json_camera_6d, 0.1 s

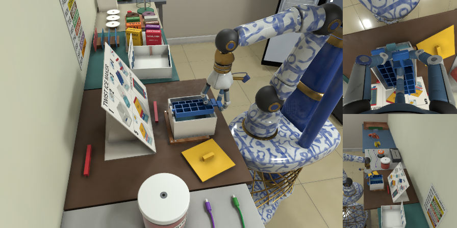R 172 -40 916, -1 75 66, -52 56 -65, 38, tips 0 -26 145, 26 14 146, -21 13 145. Base. Camera 731, -1 -73 -69
{"arm": {"position": [0.172, -0.040, 0.916], "rotation": [0.851, 0.353, -0.389, -0.525, 0.555, -0.645], "gripper": 0.038, "thumb": [0.000, -0.026, 0.145], "index": [0.026, 0.014, 0.146], "middle": [-0.021, 0.013, 0.145]}, "base": [0.000, 0.000, 0.000]}

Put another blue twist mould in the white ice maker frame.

{"arm": {"position": [0.172, -0.031, 0.925], "rotation": [0.851, 0.354, -0.388, -0.525, 0.554, -0.646], "gripper": 0.023, "thumb": [0.001, -0.018, 0.142], "index": [0.006, 0.003, 0.137], "middle": [-0.007, 0.010, 0.140]}, "base": [0.000, 0.000, 0.000]}
